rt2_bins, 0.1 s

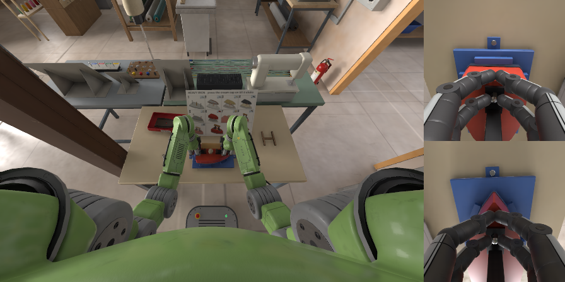R 456 -80 89, 0 11 -99, -100 0 0, 0, tips 18 -5 147, 18 7 147, -18 11 147, -18 -11 147. L 457 90 89, 0 -12 -99, 100 0 0, 0, tips 18 7 146, 18 -6 146, -18 -11 146, -18 12 146. Base. Head 0 60. Camera 98 0 827, 50 0 -87, 0 -100 0

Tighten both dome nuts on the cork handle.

0 125 130 128 128 129 83 255 128 127 128 128 128 128 128 128 128 128 128 128 131 126 128 128 128 83 255 128 128 128 128 128 128 128 128 128 128 128 128 128 128 128 128 128
